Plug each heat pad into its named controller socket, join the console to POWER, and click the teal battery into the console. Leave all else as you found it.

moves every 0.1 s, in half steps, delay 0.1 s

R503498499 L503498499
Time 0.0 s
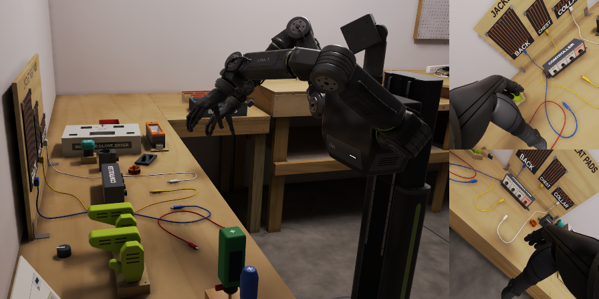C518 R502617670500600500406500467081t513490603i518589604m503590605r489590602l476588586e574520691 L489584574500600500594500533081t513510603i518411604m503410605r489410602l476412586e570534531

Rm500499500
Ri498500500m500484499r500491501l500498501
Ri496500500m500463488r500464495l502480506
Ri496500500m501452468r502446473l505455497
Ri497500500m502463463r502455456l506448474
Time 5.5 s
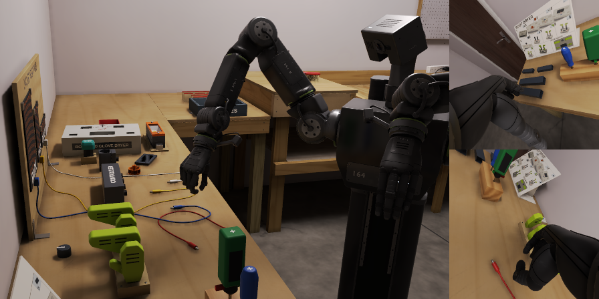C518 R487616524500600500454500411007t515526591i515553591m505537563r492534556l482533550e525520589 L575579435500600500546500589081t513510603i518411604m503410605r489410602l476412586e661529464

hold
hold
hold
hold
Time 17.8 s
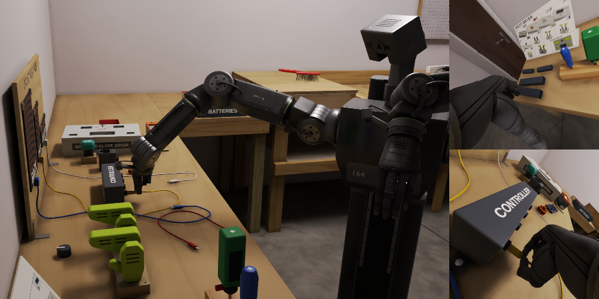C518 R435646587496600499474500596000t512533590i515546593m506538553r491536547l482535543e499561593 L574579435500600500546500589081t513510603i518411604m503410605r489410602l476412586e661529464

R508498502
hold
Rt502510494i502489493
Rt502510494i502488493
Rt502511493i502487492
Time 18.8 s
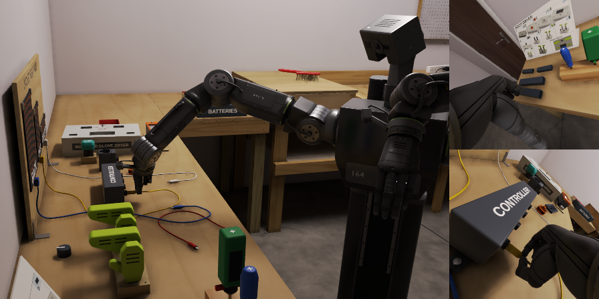C518 R436646587496600499473500596000t514531590i516547591m506537558r491535550l482534546e500559594 L574579435500600500546500589081t513510603i518411604m503410605r489410602l476412586e661529464

R510466511i499505500m500499503r500500504l500500501
R524454534502498501500m500500502l500500501
R542454564503494499500t501500500r500500501l500500501
R559466595501492498500l500500501
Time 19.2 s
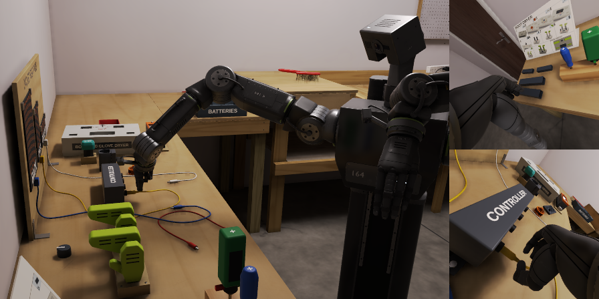C518 R437641590496600499473500596007t514525591i515554591m506536562r491534555l482534548e503551595 L574579435500600500546500589081t513510603i518411604m503410605r489410602l476412586e661529464

R568480614502490496500l500500501
R571490620500492496500e544438523
R571496620502492496500
R571498620502490496500l501500501
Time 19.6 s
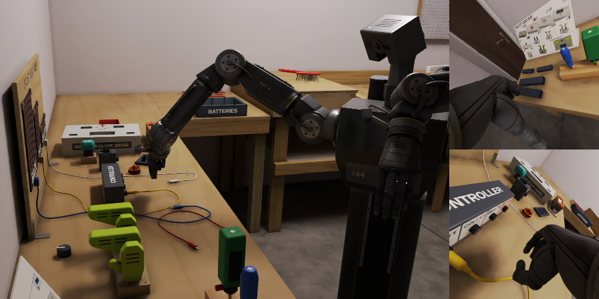C518 R448638607497600499467500595007t515526591i515554591m506537563r491534555l481534549e511540599 L574579435500600500546500589081t513510603i518411604m503410605r489410602l476412586e661529464

R572498618502490496500
R568504612502490496500
R561516600502492496500l500499501
R548530576
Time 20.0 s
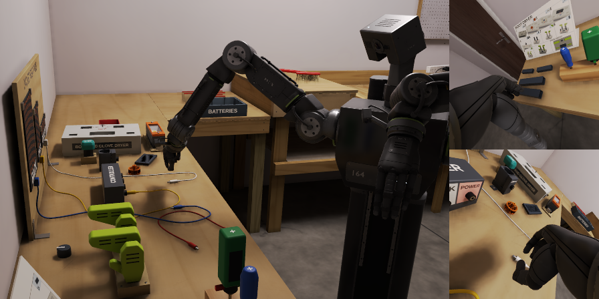C518 R458638624499600500462500593007t515526591i515554591m506537563r491534555l482534550e515536602 L574579435500600500546500589081t513510603i518411604m503410605r489410602l476412586e661529463

R530542550501496498500
R517540526
R508528511
hold
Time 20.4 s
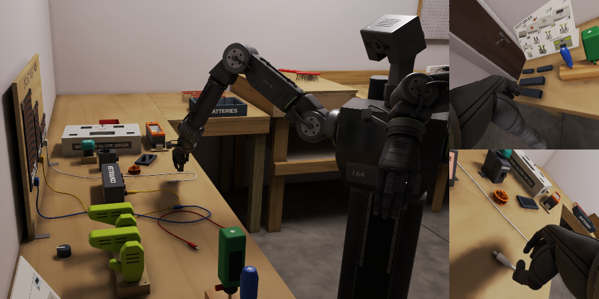C518 R464645635500600500460500592007t515526591i515554591m506537563r491534555l482533550e515539604 L574579435500600500546500589081t513510603i518411604m503410605r489410602l476412586e661529463

hold
hold
hold
hold
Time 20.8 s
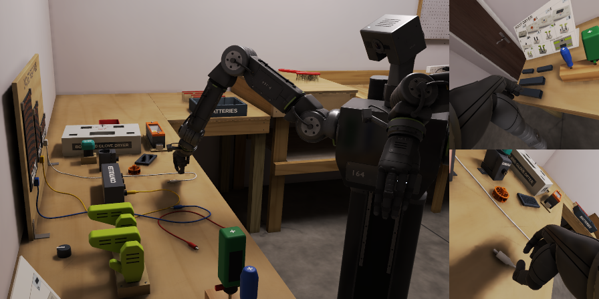C518 R464646635500600500460500592007t515526591i515554591m506537563r491534555l482533550e514539604 L574579435500600500546500589081t513510603i518411604m503410605r489410602l476412586e661529463

hold
R502498501
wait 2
R503516499
R503530499
R504540497
R503540499
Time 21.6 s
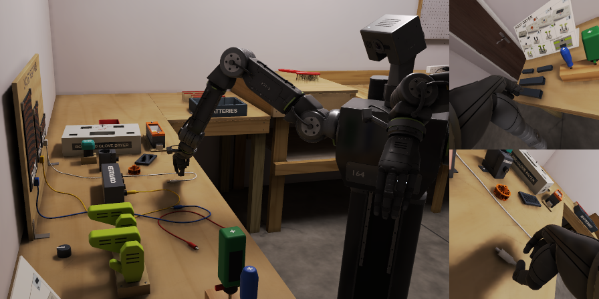C518 R464650635500600500460500592007t515526591i515554591m506537563r491534555l482533550e513542605 L574579435500600500546500589081t513510603i518411604m503410605r489410602l476412586e661529464

R503532499
R502522501
R502512501
hold
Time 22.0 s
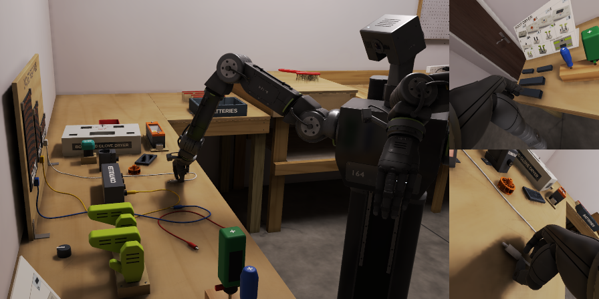C518 R464654635500600500460500592007t515526591i515554591m506537563r491534555l482533550e511545606 L574579435500600500546500589081t513510603i518411604m503410605r489410602l476412586e661529463

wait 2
R504498502t499502500i500498501
Rt500504500i501495501
R505500503
Rt500503500i501494500
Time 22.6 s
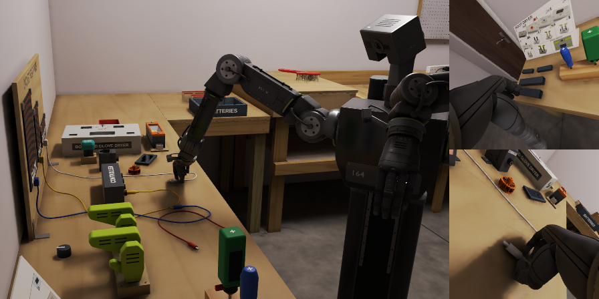C518 R464655635500600500460500592004t515527591i515552592m506537563r491534555l482533550e511546606 L574579435500600500546500589081t513510603i518411604m503410605r489410602l476412586e661529463

Rt500502500i501494500
R502496501t499502500i500494499
R503484499t500498499i500499499
R500466496t500501498i500498498m500500499l501500499
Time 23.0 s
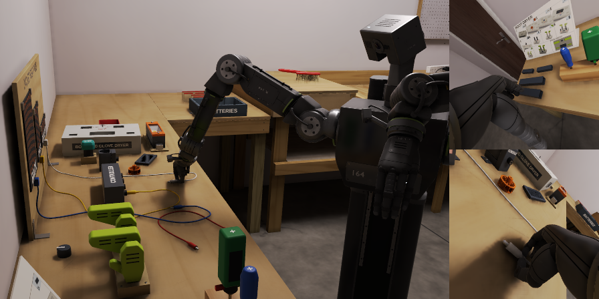C518 R465655635500600500460500592000t514530591i516546593m506537563r491534555l482533550e511545606 L574579435500600500546500589081t513510603i518411604m503410605r489410602l476412586e661529463

R493438483501504503500t501505497i501496497m500500497r500500497l501500498
R482418467499508502500t501506497i501495497
R465426439499512502500t501506498i501495498m500500497l501500498
R451448417500514500500m500500497r500500498l501500498
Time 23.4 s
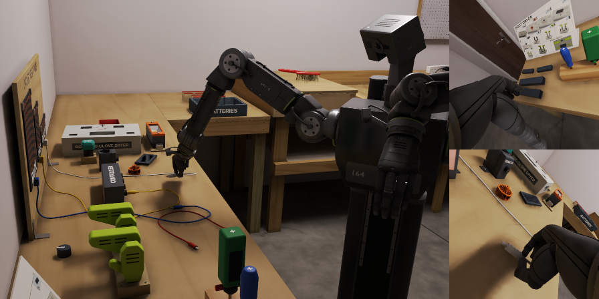C518 R463647633499600501461499592000t515531590i516545591m506537560r491534553l482533549e514540604 L574579435500600500546500589081t513510603i518411604m503410605r489410602l476412586e661529463

R441476401500514500500r500500498
R435492394498514499500i501494497m500500497r500500498l500500498
R433502395498514499500t500505498r500500498l500500498
R432508401497514501500e455562479
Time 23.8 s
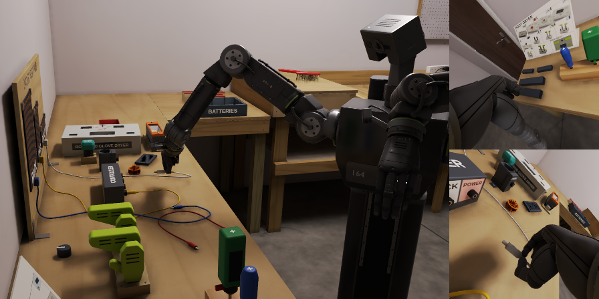C518 R454640618500600501469499595000t515531590i516545592m506537557r492534551l483533547e512540601 L574579435500600500546500589081t513510603i518411604m503410605r489410602l476412586e661529464

R435520423499512502500m500500498r500500498l500500498
R439530447499510502500
R450530470499508502500
R461522484t501506498m500501498r500501499l500501499
